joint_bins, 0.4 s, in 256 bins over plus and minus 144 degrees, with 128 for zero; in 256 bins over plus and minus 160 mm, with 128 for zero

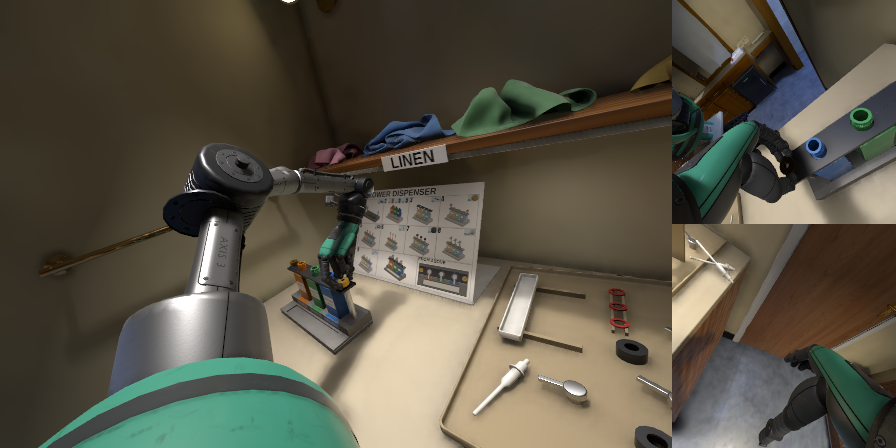R joints 37 55 -10 144 47 -101 47, 448 -217 93, 0 0 -100, 100 1 0, 96, tips 15 -12 123, 21 106 124, 4 106 125, -13 107 122, -28 104 102. L joints 0 130 -22 72 134 -107 165, 338 611 147, 1 -1 -100, 97 25 0, 22, tips 15 -27 124, 23 -63 125, 6 -64 124, -10 -40 65, -21 -39 59. Torso joints 122. Base. Head 67 9. Camera 176 85 439, 32 91 -27, 88 -39 -27

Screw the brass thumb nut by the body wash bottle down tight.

128 128 128 128 128 128 128 255 128 128 128 128 128 128 128 128 128 128 128 128 128 128 128 134 131 126 138 119 134 115 9 130 114 122 127 136 125 127 136 124 127 128 127 129 127 127 127 128 128 128 128 128
